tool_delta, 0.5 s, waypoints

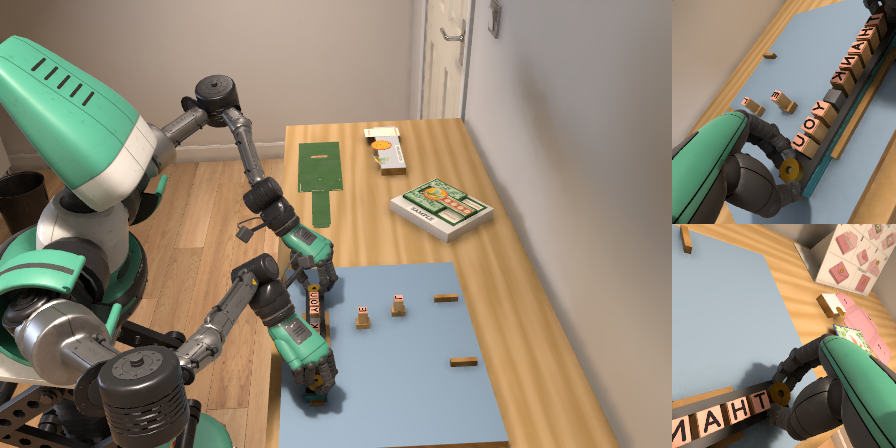R -64 841 744, 3 100 -2, 74 -3 -68, 20, tips 15 29 124, 23 64 126, 6 63 125, -10 43 56, -22 42 50. L -71 840 996, 6 100 -2, -88 6 46, 19, tips 15 -29 124, 24 -63 125, 7 -62 125, -10 -43 56, -22 -41 51. Base. Camera 899, -2 56 83, 100 3 0

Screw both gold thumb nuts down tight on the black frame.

R500500500500504418507t500496500i500504500m500504500r500500500l500500500 L501501500500496418507t500503500i500496500m500496500r500500500l501501501 B500500500
